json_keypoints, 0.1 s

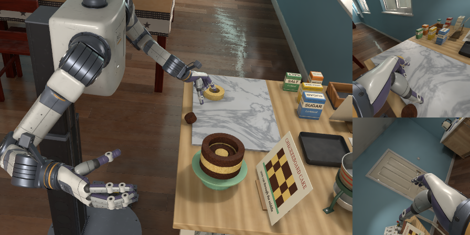R 255 -560 1276, 89 42 17, 43 -90 2, 96, tips 15 -12 123, 21 106 124, 4 106 125, -13 107 122, -28 104 102. L 454 261 964, 52 -20 -83, -44 -90 -5, 72, tips 15 13 123, 15 -105 124, 7 -43 74, -10 -40 66, -22 -39 59. Base. Camera 383 -1148 1874, -3 80 -60, 99 10 8
{"right": {"points": [148.5, -610.7, 1255.0, 230.2, -507.4, 1274.7, 279.9, -612.1, 1276.9], "thumb": [14.9, -12.0, 123.1], "index": [21.1, 105.6, 124.2], "middle": [3.9, 106.3, 125.3], "ring": [-12.6, 106.7, 121.6], "little": [-28.1, 104.4, 102.2]}, "left": {"points": [392.0, 285.6, 1063.9, 433.6, 220.0, 961.5, 474.2, 302.4, 966.5], "thumb": [15.4, 12.5, 122.7], "index": [15.2, -105.4, 123.8], "middle": [6.6, -43.3, 73.8], "ring": [-9.7, -40.0, 65.9], "little": [-21.7, -38.8, 59.5]}, "base": [0.0, 0.0, 0.000]}

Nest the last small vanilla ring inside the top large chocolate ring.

{"right": {"points": [148.5, -610.7, 1254.9, 230.3, -507.4, 1274.7, 279.9, -612.2, 1276.8]}, "left": {"points": [390.5, 336.8, 1050.1, 436.7, 273.6, 948.2, 469.9, 359.1, 951.7], "thumb": [15.4, 12.6, 122.6], "index": [15.4, -104.8, 123.8], "middle": [6.6, -43.5, 73.4], "ring": [-9.7, -39.9, 65.5], "little": [-21.4, -38.9, 58.9]}, "base": [0.0, -0.2, 0.000]}
